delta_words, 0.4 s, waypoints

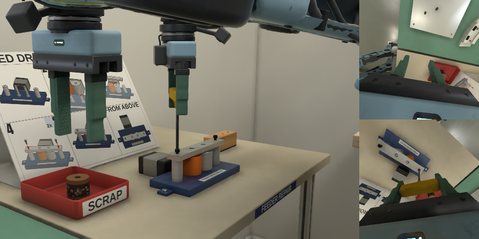R -3 120 785, 0 100 0, 17 0 -98, 79. L -127 108 506, -1 100 1, -81 -1 59, 50. Base. Camera 289, 0 19 98, 100 0 0

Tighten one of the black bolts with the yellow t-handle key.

R down 1 cw 51 close 10 L right 0 tipaway 0 B500500500
